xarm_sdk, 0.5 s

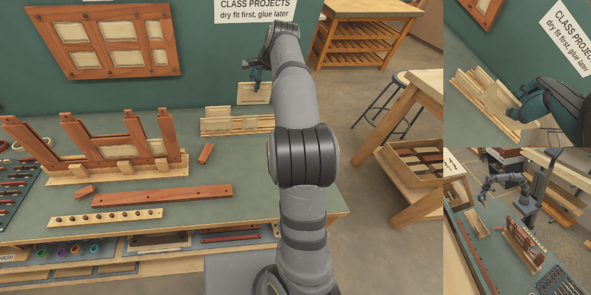R 603 -11 1129, 0 1 -100, 100 1 0, 10, tips 13 26 104, 20 49 106, 5 49 106. Base. Head -5 48. Camera 18 152 1493, 67 -6 -74, -9 -100 0
arm.set_servo_cartesian([603.3, -10.6, 1129.1, -179.8, -0.7, 90.6])
arm.set_gripper_position(108)
arm.move_thumb(13.1, 26.5, 104.5)
arm.move_index(20.2, 49.4, 105.6)
arm.move_middle(5.2, 49.2, 105.6)
base.move(0.0, 0.0, 0.0)
head.move(-5.0, 48.1)

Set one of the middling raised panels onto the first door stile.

arm.set_servo_cartesian([541.1, 115.3, 1218.3, -179.8, -0.2, 90.1])
arm.set_gripper_position(0)
arm.move_thumb(14.0, 40.0, 99.6)
arm.move_index(19.0, 42.9, 103.5)
arm.move_middle(4.7, 41.6, 102.4)
base.move(0.0, -0.2, 0.0)
head.move(-5.1, 48.1)
